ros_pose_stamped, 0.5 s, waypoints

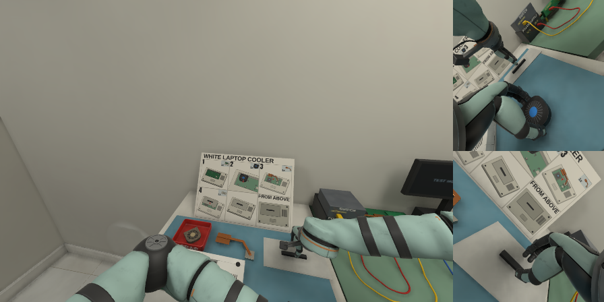R 560 -186 48, 1 0 -100, 99 -14 1, 24, tips 13 21 104, 18 58 105, 3 57 105. L 354 -125 31, 0 0 -100, -99 13 0, 50, tips 13 -8 104, 18 -71 105, 4 -71 105. Base. Camera 168 6 541, 93 8 -35, 8 -100 -1
right_pose: {position: {x: 0.5604, y: -0.1859, z: 0.0481}, orientation: {x: 0.754, y: 0.657, z: 0.006, w: 0.005}}
right_gripper: {position: 0.0236}
right_thumb: {thumb_x: 0.0127, thumb_y: 0.0214, thumb_z: 0.1044}
right_index: {index_x: 0.0180, index_y: 0.0577, index_z: 0.1054}
right_middle: {middle_x: 0.0029, middle_y: 0.0575, middle_z: 0.1048}
left_pose: {position: {x: 0.3536, y: -0.1254, z: 0.0315}, orientation: {x: -0.658, y: 0.753, z: 0.000, w: 0.000}}
left_gripper: {position: 0.0503}
left_thumb: {thumb_x: 0.0128, thumb_y: -0.0080, thumb_z: 0.1044}
left_index: {index_x: 0.0180, index_y: -0.0706, index_z: 0.1053}
left_middle: {middle_x: 0.0038, middle_y: -0.0712, middle_z: 0.1051}
base: {forward: 0.0000, left: 0.0000, turn_left: 0.000}

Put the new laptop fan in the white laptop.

right_pose: {position: {x: 0.5603, y: -0.1860, z: 0.0481}, orientation: {x: 0.754, y: 0.657, z: 0.005, w: 0.005}}
right_gripper: {position: 0.0235}
right_thumb: {thumb_x: 0.0129, thumb_y: 0.0213, thumb_z: 0.1045}
right_index: {index_x: 0.0180, index_y: 0.0580, index_z: 0.1054}
right_middle: {middle_x: 0.0030, middle_y: 0.0581, middle_z: 0.1048}
left_pose: {position: {x: 0.3565, y: -0.1178, z: 0.0700}, orientation: {x: -0.653, y: 0.758, z: 0.000, w: 0.000}}
left_gripper: {position: 0.0354}
left_thumb: {thumb_x: 0.0147, thumb_y: -0.0343, thumb_z: 0.0994}
left_index: {index_x: 0.0174, index_y: -0.0527, index_z: 0.1032}
left_middle: {middle_x: 0.0041, middle_y: -0.0613, middle_z: 0.1033}
base: {forward: 0.0001, left: 0.0000, turn_left: 0.000}
